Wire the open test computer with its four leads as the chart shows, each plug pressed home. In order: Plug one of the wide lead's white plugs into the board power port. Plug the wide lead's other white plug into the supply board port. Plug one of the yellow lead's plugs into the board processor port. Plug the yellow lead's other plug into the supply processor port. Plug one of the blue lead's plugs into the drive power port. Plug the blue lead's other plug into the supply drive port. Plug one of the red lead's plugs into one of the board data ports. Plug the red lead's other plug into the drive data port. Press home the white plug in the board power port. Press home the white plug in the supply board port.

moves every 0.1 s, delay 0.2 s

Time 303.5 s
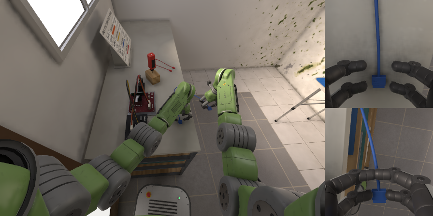C555 R569670374497599510596500526000t519491629i518500630m482517630r482482630e557606291 L526684358500600500600500509034t518525630i518475630m482475631r482525631e482616294

hold
hold
hold
hold
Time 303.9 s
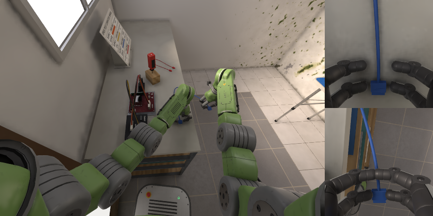C555 R569670374497599510596500526000t519491629i518500630m482517630r482482630e557606291 L526687358500600500600500509034t518525630i518475630m482475631r482525631e482616295

hold
Lt500493500i500505500m500505500r500495500
hold
Li500505500m500505500r500494500
Lt500498500i500505500m500505500r500494500
Lt500499500i500505500m500505500r500494500
Lt500498500i500505500m500500499r500500499
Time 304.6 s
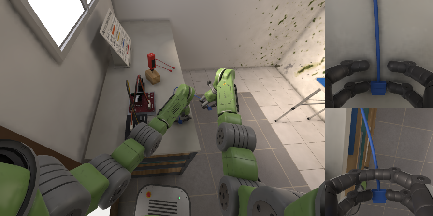C555 R569670374497599510596500526000t519491629i518500630m482517630r482482631e557606291 L526687358500600500600500509023t518519630i518479630m482479631r482520631e482617294

Lt500497500i500505500m500500499
Lt500497500i500505500
L499500499t500497500i500505500
Lt500497500i500505500
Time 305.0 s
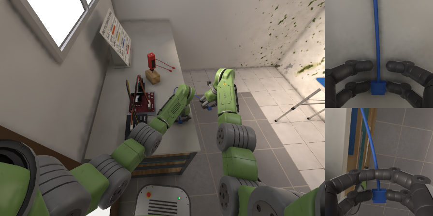C555 R569670374497599510596500526000t519491629i518500630m482517630r482482631e557606291 L526687358500600500600500509015t518516631i518485630m482480631r482519631e482617295

Lt500497500i500505500
Lt500497500i500505500
Lt500497500i500505500
Lt500497500i500505500
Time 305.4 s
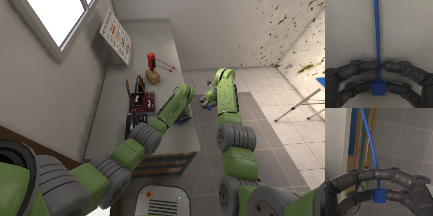C555 R570670374497599510596500526000t519491629i518500630m482517630r482482630e557606291 L526687358500600500600500509006t518513631i518491631m482480631r482519631e482617294

Lt500497500i500505500
Lt500497500i500506500
Lt500496499i500501499
R499499499 Lt500494495i500511492m500511495r500489495
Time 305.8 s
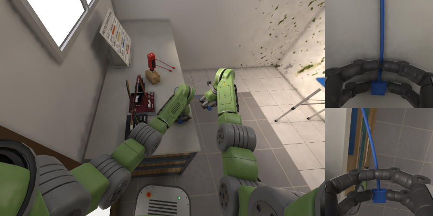C555 R570670374497599510596500526000t519491629i518500630m482517630r482482630e557606291 L526687358500600500600500509000t518510631i518494632m482480631r482520631e482617295

Lt500486488i500522482m500522487r500478487
Lt500480483i500530472m500529479r500471479
Lt500481484i500529474m500528481r500472480
hold
